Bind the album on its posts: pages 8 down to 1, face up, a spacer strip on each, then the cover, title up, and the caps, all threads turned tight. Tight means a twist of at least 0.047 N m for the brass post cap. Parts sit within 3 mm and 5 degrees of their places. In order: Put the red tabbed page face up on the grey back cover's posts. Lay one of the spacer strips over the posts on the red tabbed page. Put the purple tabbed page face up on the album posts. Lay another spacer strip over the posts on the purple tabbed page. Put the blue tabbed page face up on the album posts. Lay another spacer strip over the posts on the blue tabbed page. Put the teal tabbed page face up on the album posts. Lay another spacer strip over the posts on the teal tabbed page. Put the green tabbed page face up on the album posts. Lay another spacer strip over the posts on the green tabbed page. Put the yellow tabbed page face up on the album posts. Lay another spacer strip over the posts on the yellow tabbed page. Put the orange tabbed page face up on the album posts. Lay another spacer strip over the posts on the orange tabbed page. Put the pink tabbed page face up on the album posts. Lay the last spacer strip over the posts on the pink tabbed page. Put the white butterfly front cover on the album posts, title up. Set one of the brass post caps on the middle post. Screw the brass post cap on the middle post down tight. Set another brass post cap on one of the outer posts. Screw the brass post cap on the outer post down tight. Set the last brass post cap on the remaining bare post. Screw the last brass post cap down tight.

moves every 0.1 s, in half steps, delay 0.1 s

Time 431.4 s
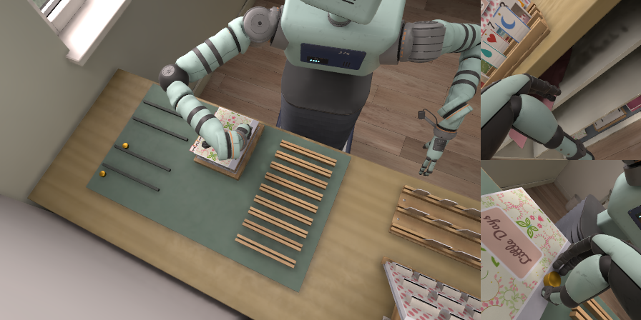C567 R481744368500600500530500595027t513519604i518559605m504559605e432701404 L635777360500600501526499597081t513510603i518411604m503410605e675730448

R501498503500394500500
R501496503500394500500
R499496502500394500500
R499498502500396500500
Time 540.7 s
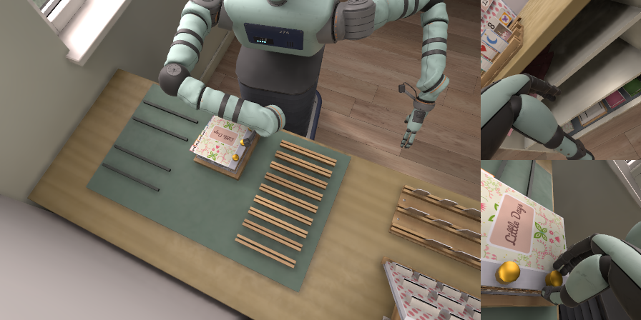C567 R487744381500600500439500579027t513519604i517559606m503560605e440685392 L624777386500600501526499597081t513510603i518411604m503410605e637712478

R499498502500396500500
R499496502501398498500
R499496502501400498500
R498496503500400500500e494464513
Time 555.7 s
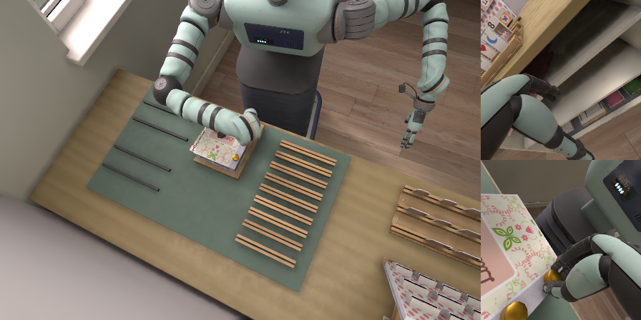C567 R487744381500600500515500599014t514525605i518553605m503551605e426706396 L624777386500600501526499597081t513510603i518411604m503410605e637712478

R499496502500512500500
R499496502499532502500
R498498503499560502500t501514495i499491497
R498498503500584500500
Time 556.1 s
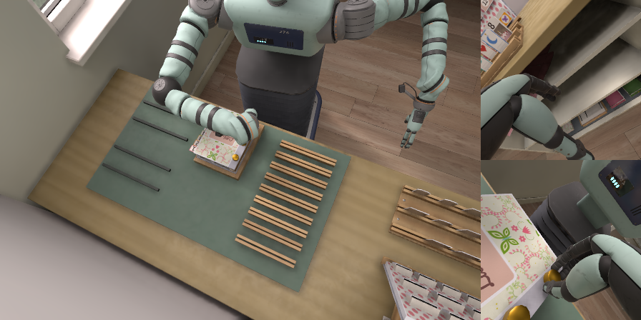C567 R487744381500600500526500597014t514525605i518554605m503551605e425708398 L624777386500600501526499597081t513510603i518411604m503410605e637712478

R498498503498596499500
R499498502498600499500
R501498503500600500500e480582554
R501498503501598498500
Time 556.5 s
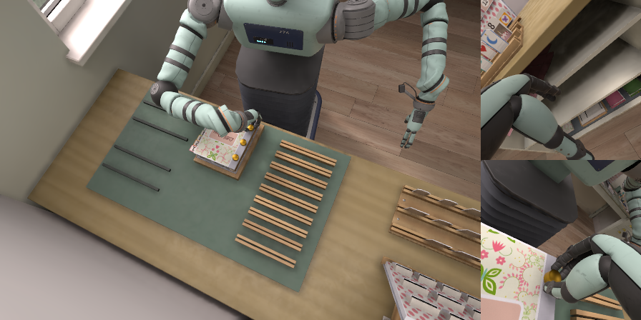C567 R487744381499600499582501558014t513526605i518553605m503551605e417725407 L624777386500600501526499597081t513510603i518411604m503410605e637712478

R499498502501598498500
R501498503500594500500
R501496503500574500500
R499496502498548499500
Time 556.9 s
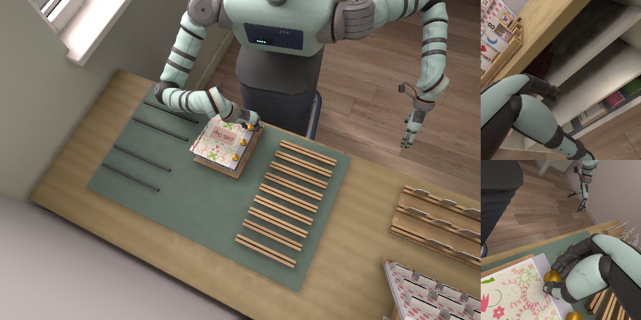C567 R487744382499600500599501488014t513525605i518553605m503551605e415739418 L624777386500600501526499597081t513510603i518411604m503410605e637712477

R501498503500522500500
R501496503500506500500
hold
hold
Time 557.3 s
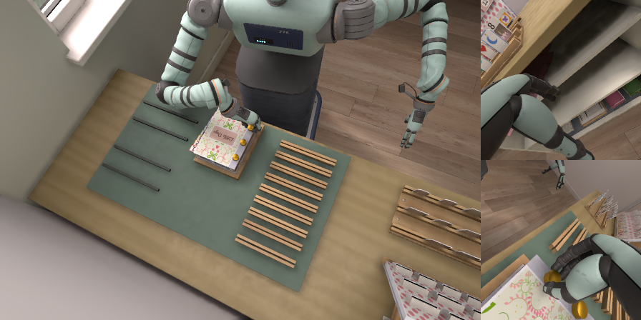C567 R487744382500600500594500466014t514525605i518553605m503551605e414741420 L624777386500600501526499597081t513510603i518411604m503410605e637712477

Rt500511497i499494498m500496499
Rt500504499i500498499m500499499
Rt500499500i500501500m500501500
Rt500499500i500501500
Rt500499500i500502500m500502500
Rt500498500i500503500m500503500
Rt500496500i500505500m500507500
R499498502i500503500
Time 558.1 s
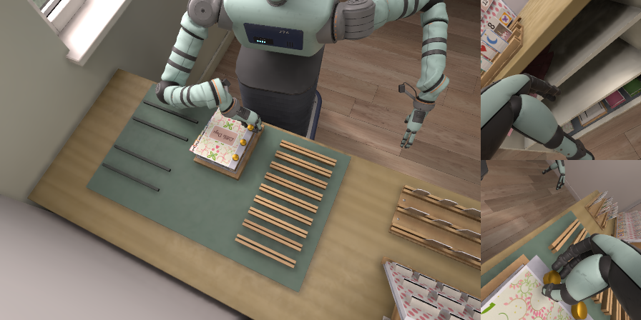C567 R488744382500600500594500466021t513522605i518556605m503554605e415741420 L624777386500600501526499597081t513510603i518411604m503410605e637712477

Rt500498500
hold
R499498502500498500500
R498498503500486500500
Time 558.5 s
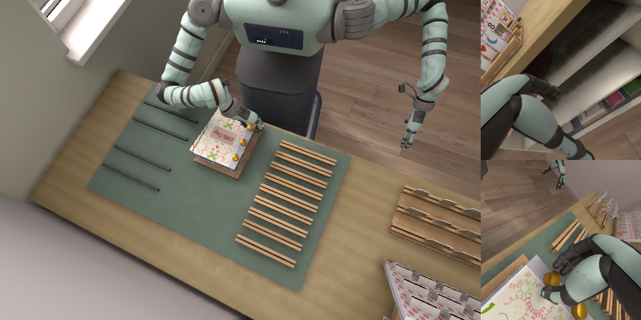C567 R488744381500600500594500466027t513519605i518559605m503559605e415741420 L624777386500600501526499597081t513510603i518411604m503410605e637712477

R498496503500470500500e504496493
R499496502500440500500
R499498502500412500500
R499498502500400500500
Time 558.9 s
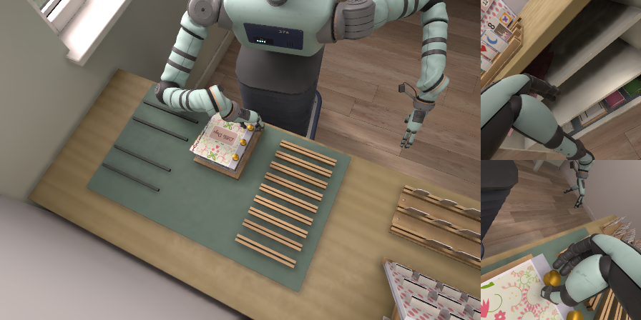C567 R488744382499600500600501500027t513519605i518559605m503559605e415738417 L624777386500600501526499597081t513510603i518411604m503410605e637712477

R499496502500398500500
R499496502500398500500e522426446
R499496502500398500500
R499496502498398499500
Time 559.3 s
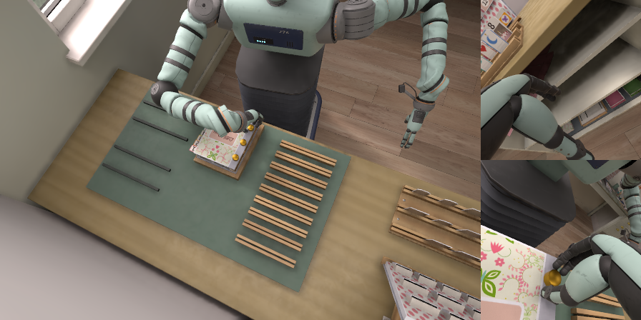C567 R488744382499600500571500570027t513519605i518559605m503559605e418724406 L624777386500600501526499597081t513510603i518411604m503410605e637712477

R499498502498398499500
R499498502500398500500
R499496502500398500500
R499496502498398499500
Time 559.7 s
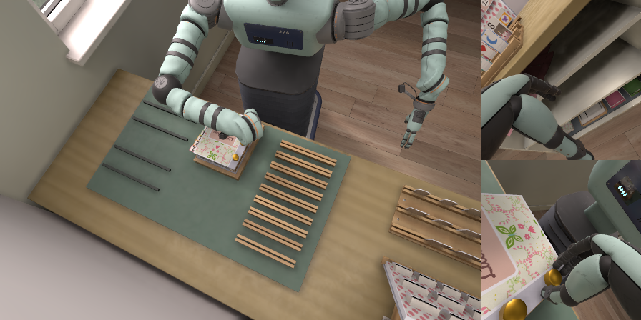C567 R487744381500600500501500600027t513519605i518559605m503559605e427703396 L624777386500600501526499597081t513510603i518411604m503410605e637712478

R499496502498398499500e560420484
R498496503500398500500
R498498503500398500500
R499498502500398500500
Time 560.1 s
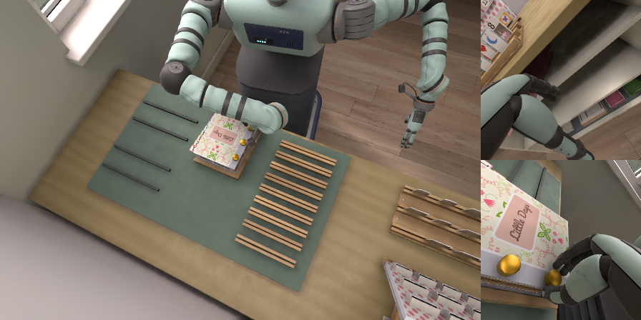C567 R487744381500600500431500572027t513519605i518559605m503559605e440684392 L624777386500600501526499597081t513510603i518411604m503410605e637712478

R501496503500398500500
R501496503500400500500e515454510
R499496502501398498500
R499498502501400498500
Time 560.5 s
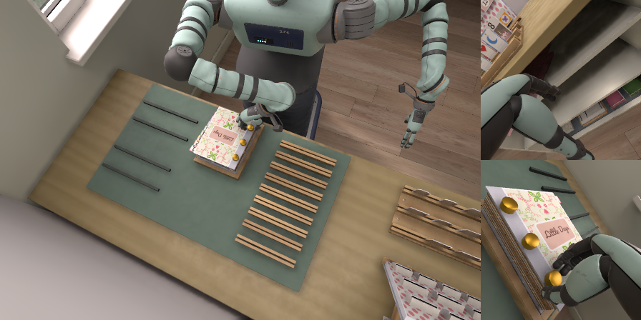C567 R488744381500600500400500502027t513519605i518559605m503559605e447671393 L624777386500600501526499597081t513510603i518411604m503410605e637712478

R499498502500400500500
R501496503500400500500e469472516
R500496504498400499500
R498498503499398497500
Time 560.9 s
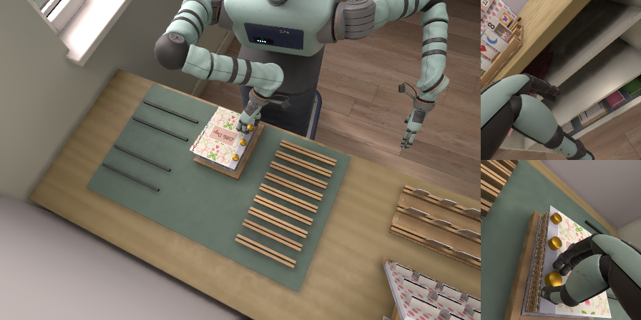C567 R488744381500600500427500431027t513519605i518559605m503559605e443663397 L624777386500600501526499597081t513510603i518411604m503410605e637712477

R498496503501400498500
R498496503500400500500
R499498502500404500500
R499498502500426500500
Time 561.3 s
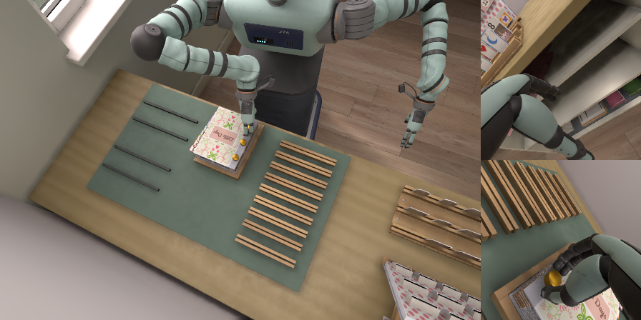C567 R488744382499600500496500400027t513519605i518559605m503559605e428660403 L624777386500600501526499597081t513510603i518411604m503410605e637712477

R499496502499454497500
R499496502499480497500
R499498502
R499498502500500500500
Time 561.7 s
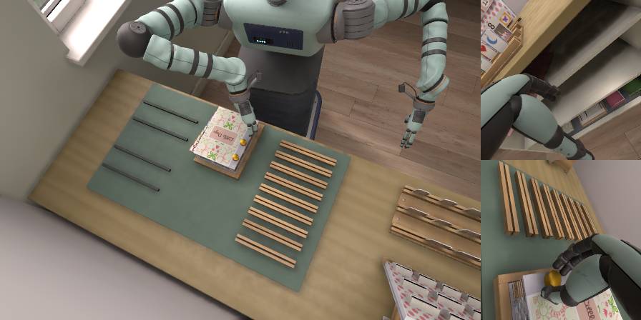C567 R488744382500600500526500403027t513519605i518559605m503559605e417662408 L624777386500600501526499597081t513510603i518411604m503410605e637712477

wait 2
Rt500505500i500499501m500497500
R499498502t500507500i500496501m500495500
Rm500495500
Rt500506500i500493500m500495500
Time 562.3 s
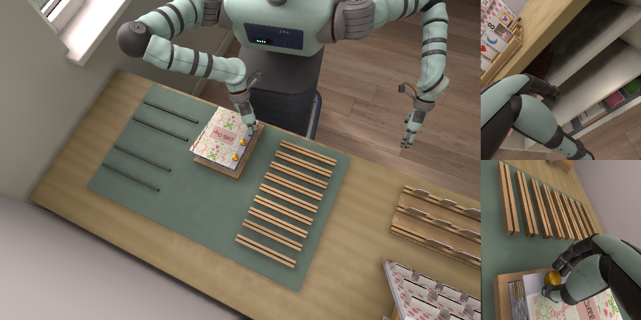C567 R488744382500600500526500403022t513523605i518558606m503557605e417662408 L624777386500600501526499597081t513510603i518411604m503410605e637712477

Rt500500499i500493500m500495500
Rm500495500
Rt500506498i499496498m500499499
Rt501513497i499494497m501499498
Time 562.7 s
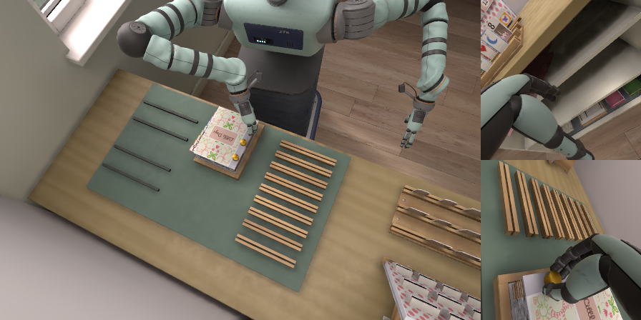C567 R488744381500600500526500403017t513523605i518552607m503552606e417662408 L624777386500600501526499597081t513510603i518411604m503410605e637712477

Rt501518495i499491496m501498498
Ri499490497m500496499
R499496502500502500500m500496499
R497496501501514498500
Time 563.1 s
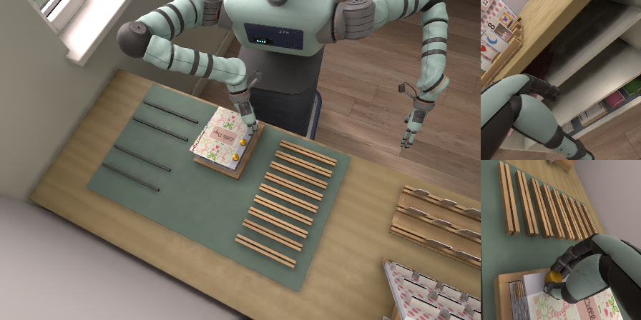C567 R488744382500600500526500403015t513525604i518552606m503553605e417662408 L624777386500600501526499597081t513510603i518411604m503410605e637712477

R497496501501530498500
R497496501500562500500
R497496501499592502500
R499496502499604502500
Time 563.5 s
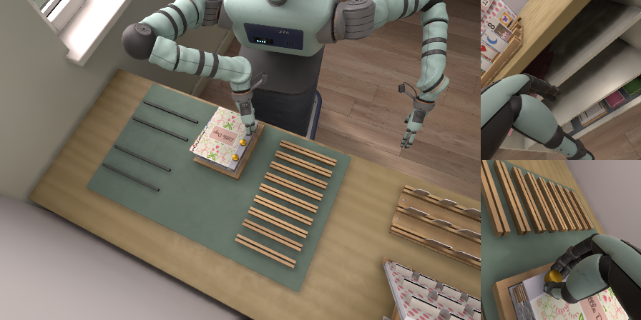C567 R488744381501600501500501400014t513525604i518553606m503552605e423661404 L624777386500600501526499597081t513510603i518411604m503410605e637712477

R499498502500604500500
R496496502500604500500
R496496502499604502500
R498496503499604502500e537536479
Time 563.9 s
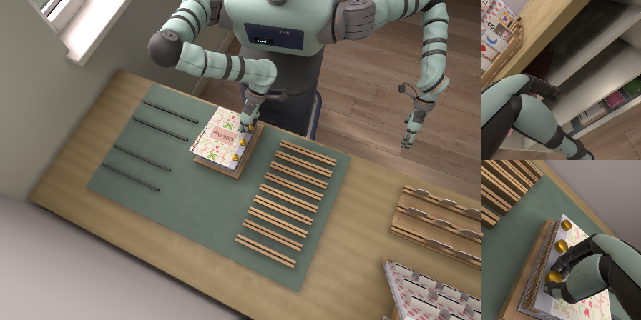C567 R488744381501600501429501430014t513525604i518552606m503552605e440663398 L624777386500600501526499597081t513510603i518411604m503410605e637712477

R498498503500604500500
R498498503500604500500
R498496503500600500500
R498496503500574500500
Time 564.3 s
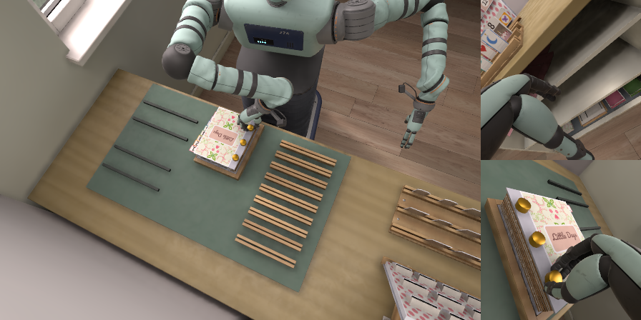C567 R488744381500600500400500503014t513526604i518553606m503552605e446671394 L624777386500600501526499597081t513510603i518411604m503410605e637712478

R498496503500546500500
R498496503499522502500
hold
hold
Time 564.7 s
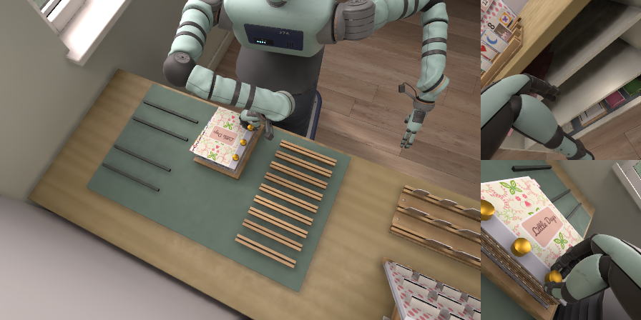C567 R487744381500600500409500542014t513526604i518553606m503552605e445676392 L624777386500600501526499597081t513510603i518411604m503410605e636712478

R498496503500512500500
R498496503500530500500
R498496503498560499500
R498496503498588499500e459564498
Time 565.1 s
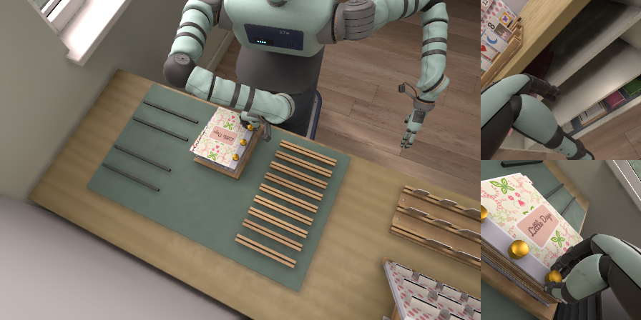C567 R487744381500600500415500552014t513526604i518553606m503552605e444677392 L624777386500600501526499597081t513510603i518411604m503410605e636712478

R498496503501600498500
R498496503501600498500
R500496504500600500500
R500496504500598500500t503514496i499489496m500494497
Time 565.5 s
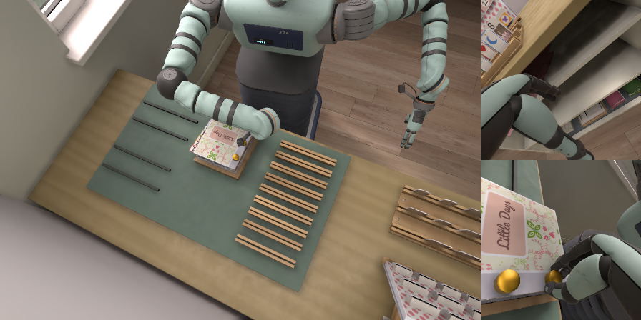C567 R487744381501600500470500595015t511526604i518553606m503553605e433693393 L624777386500600501526499597081t513510603i518411604m503410605e637712478

R501496503500576500500e462574523
R501496503500548500500t508514496
R501496503500524500500
Rt511515496
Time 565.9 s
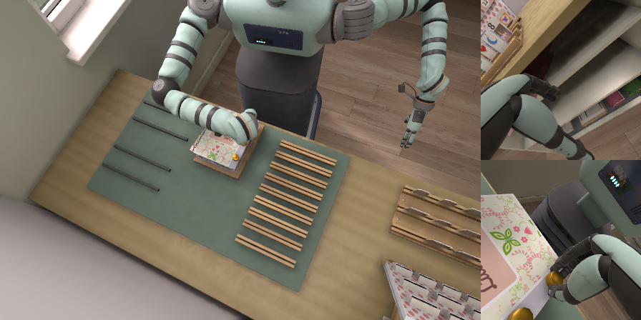C567 R487744381500600500526500597014t507526604i518551605m503553605e424708398 L624777386500600501526499597081t513510603i518411604m503410605e637712478

hold
hold
R501496503499508502500
R501496503499516502500t510515496i499492497
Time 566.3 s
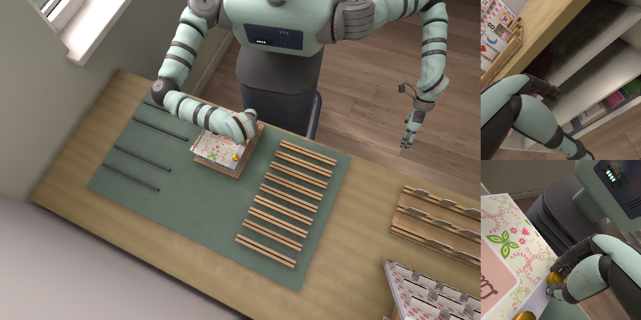C567 R487744382500600500530500595014t509525604i518550605m503553605e424709398 L624777386500600501526499597081t513510603i518411604m503410605e637712478

R503494502500520500500
R503494502500522500500t505514496
R502496501498522499500t499511497m501492497
R500496500498518499500t496507498
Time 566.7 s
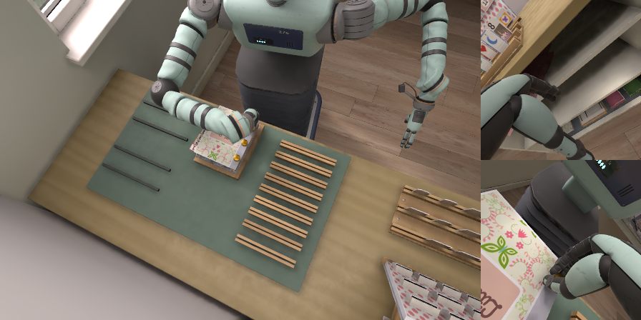C567 R487744382500600500545500589006t519532603i518547604m503554605e422713400 L624777386500600501526499597081t513510603i518411604m503410605e637712478

R500496500500510500500m501491497
Rm500491496
Rt496507498i500496499m500490496
hold
hold
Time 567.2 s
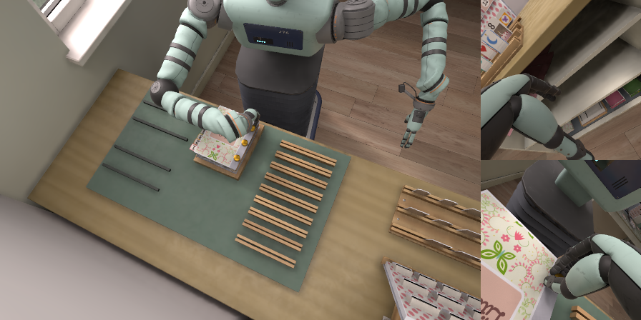C567 R487744382500600501551500586007t517531604i518547604m503554605e421715401 L624777386500600501526499597081t513510603i518411604m503410605e637712477

R500498500t497505498i500498499m501493497
R499498502t499502499i500500499m500498499
R498496503t500499500i500501500m500501500
R496496502t500499500i500502500m500501500
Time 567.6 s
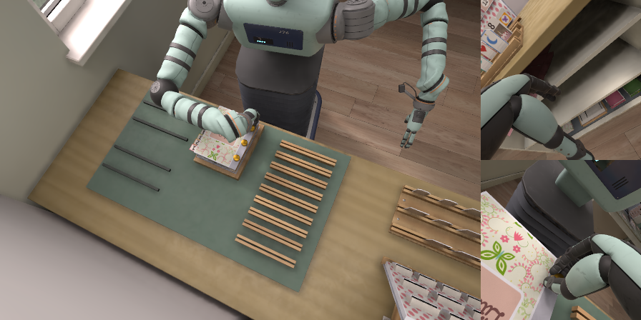C567 R487744382500600501551500586008t517530604i518547604m503554605e420715401 L624777386500600501526499597081t513510603i518411604m503410605e637712477

Rt500499500i500502500m500502500
R501496503t499498500i500502500m500502500
R501496503497490501500t498492500i499507500m500506499
R502498501498480499500t496490500i499510501m500505500
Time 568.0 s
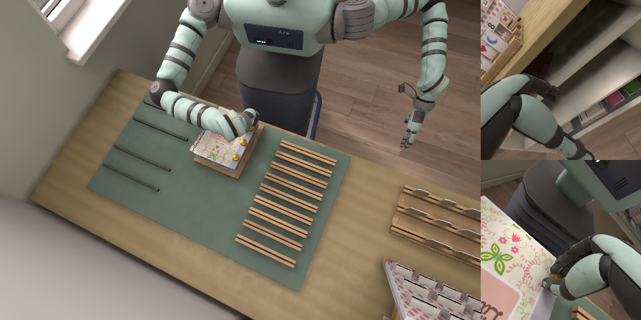C567 R486744382500600500551500586013t518528604i518550604m503557606e420715401 L624777386500600501526499597081t513510603i518411604m503410605e637712477

R500498500500472500500t495491500m501502500
R500496500500466500500t497496500i500504500m501499500
R502496501500462500500i500501500
R502498501500464500500
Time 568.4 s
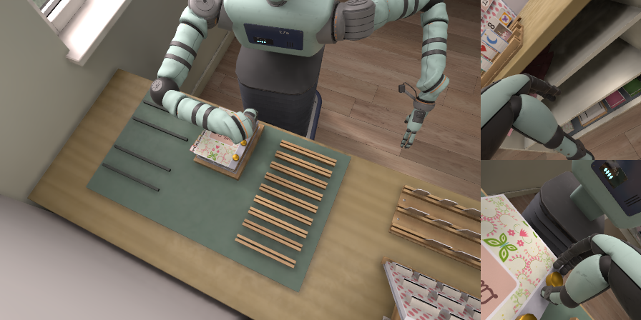C567 R487744382500600500530500595028t513519604i518559605m503560605e423710399 L624777386500600501526499597081t513510603i518411604m503410605e637712477

R502498501500466500500
R501496503500470500500
R501496503497482501500
hold
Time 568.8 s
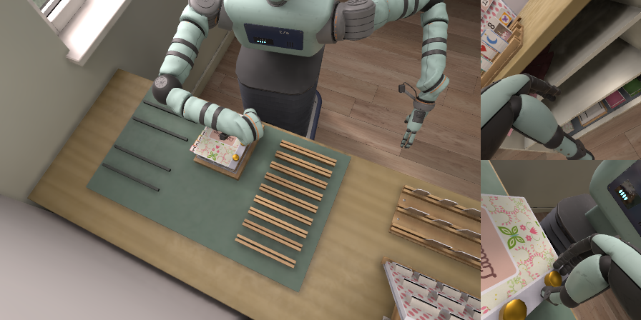C567 R487744381500600500506500600028t513519604i518559605m503560605e427702395 L624777386500600501526499597081t513510603i518411604m503410605e637712478

R499498502500500500500
hold
hold
Rt499502500i500498500m500497500
Rt499505500i500496500m500495500
